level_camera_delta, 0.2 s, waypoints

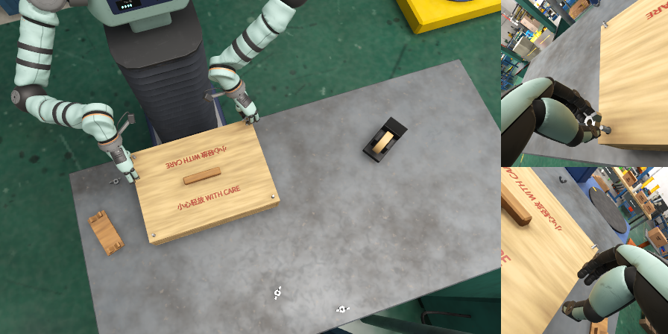R -342 1087 343, 0 100 0, 39 0 -92, 36, tips 13 15 104, 18 63 105, 3 63 105. L -1 1116 528, 0 100 0, -79 0 61, 10, tips 11 -28 105, 19 -50 105, 4 -50 105. Base. Camera 2091, 1 95 31, 100 -1 0

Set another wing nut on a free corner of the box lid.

R463508501500498500501t500499500i500500500m500500500 L500504500500500500490t503483494i498513495m500506498
